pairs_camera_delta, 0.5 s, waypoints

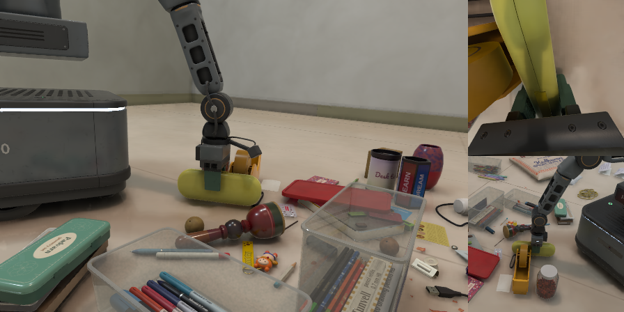R -48 67 765, -5 97 24, -20 23 -95, 33. Camera 311, 5 -97 -25

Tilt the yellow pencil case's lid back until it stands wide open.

position x=-25 y=+15 z=-44 rotation rx=+0.2 ry=-1.0 rz=-0.4 grip=-6
